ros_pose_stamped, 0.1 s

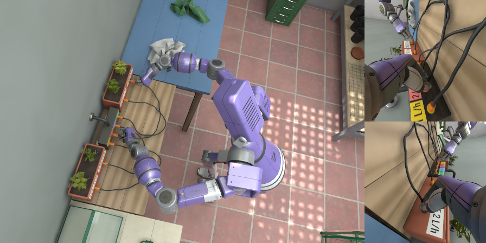R 665 -328 56, 76 0 -65, 0 100 0, 0, tips 17 37 125, 18 55 126, 6 43 65, -10 41 57. L 665 23 54, 76 0 -65, 0 100 0, 0, tips 17 -35 125, 19 -53 126, 7 -44 66, -10 -41 59. Base. Camera 417 487 1541, -4 -39 -92, -97 -21 13
right_pose: {position: {x: 0.6646, y: -0.3283, z: 0.0559}, orientation: {x: 0.000, y: 0.908, z: -0.001, w: 0.420}}
right_gripper: {position: 0.0000}
right_thumb: {thumb_x: 0.0166, thumb_y: 0.0372, thumb_z: 0.1251}
right_index: {index_x: 0.0177, index_y: 0.0548, index_z: 0.1264}
right_middle: {middle_x: 0.0065, middle_y: 0.0432, middle_z: 0.0654}
right_ring: {ring_x: -0.0098, ring_y: 0.0415, ring_z: 0.0574}
left_pose: {position: {x: 0.6647, y: 0.0226, z: 0.0543}, orientation: {x: 0.000, y: 0.908, z: 0.000, w: 0.420}}
left_gripper: {position: 0.0000}
left_thumb: {thumb_x: 0.0169, thumb_y: -0.0349, thumb_z: 0.1249}
left_index: {index_x: 0.0188, index_y: -0.0525, index_z: 0.1261}
left_middle: {middle_x: 0.0066, middle_y: -0.0437, middle_z: 0.0662}
left_ring: {ring_x: -0.0097, ring_y: -0.0409, ring_z: 0.0588}
base: {forward: 0.0000, left: 0.0000, turn_left: 0.000}

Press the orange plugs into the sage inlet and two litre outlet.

right_pose: {position: {x: 0.6695, y: -0.3278, z: 0.0560}, orientation: {x: 0.001, y: 0.907, z: -0.001, w: 0.422}}
right_thumb: {thumb_x: 0.0159, thumb_y: 0.0523, thumb_z: 0.1199}
right_index: {index_x: 0.0190, index_y: 0.0407, index_z: 0.1212}
right_middle: {middle_x: 0.0065, middle_y: 0.0443, middle_z: 0.0636}
right_ring: {ring_x: -0.0098, ring_y: 0.0424, ring_z: 0.0556}
left_pose: {position: {x: 0.6693, y: 0.0222, z: 0.0544}, orientation: {x: 0.000, y: 0.907, z: 0.000, w: 0.421}}
left_thumb: {thumb_x: 0.0161, thumb_y: -0.0488, thumb_z: 0.1200}
left_index: {index_x: 0.0188, index_y: -0.0391, index_z: 0.1209}
left_middle: {middle_x: 0.0066, middle_y: -0.0447, middle_z: 0.0627}
left_ring: {ring_x: -0.0097, ring_y: -0.0420, ring_z: 0.0567}
base: {forward: -0.0002, left: 0.0000, turn_left: 0.000}
